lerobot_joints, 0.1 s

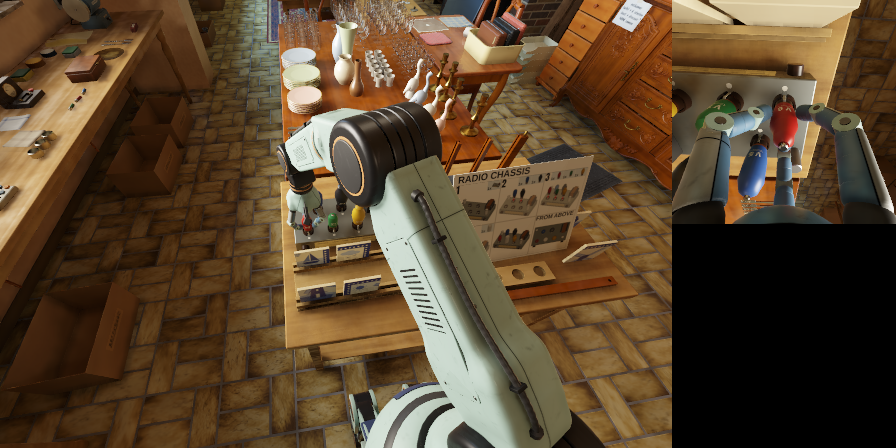R joints -21 48 77 -3 49 -40, 543 219 104, -2 0 -100, 45 89 -1, 32, tips 0 -24 147, 20 12 146, -22 13 146. Torso joints 288. Base. Camera 44 200 769, 58 -8 -81, -14 -99 0
{"j1.pos": -21.2, "j2.pos": 48.3, "j3.pos": 77.2, "j4.pos": -3.2, "j5.pos": 49.0, "j6.pos": -40.1, "grip.pos": 23, "thumb_x.pos": 0.0, "thumb_y.pos": -23.9, "thumb_z.pos": 146.6, "index_x.pos": 20.1, "index_y.pos": 12.4, "index_z.pos": 146.2, "middle_x.pos": -21.5, "middle_y.pos": 12.7, "middle_z.pos": 146.1, "t1.pos": 287.8, "forward.pos": 0.0, "left.pos": 0.0, "turn_left.pos": 0.0}

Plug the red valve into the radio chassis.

{"j1.pos": -21.2, "j2.pos": 48.3, "j3.pos": 77.2, "j4.pos": -3.2, "j5.pos": 48.9, "j6.pos": -40.1, "grip.pos": 29, "thumb_x.pos": 0.0, "thumb_y.pos": -28.0, "thumb_z.pos": 146.9, "index_x.pos": 24.2, "index_y.pos": 13.9, "index_z.pos": 146.3, "middle_x.pos": -25.2, "middle_y.pos": 14.3, "middle_z.pos": 146.3, "t1.pos": 287.8, "forward.pos": 0.0, "left.pos": -0.1, "turn_left.pos": 0.0}
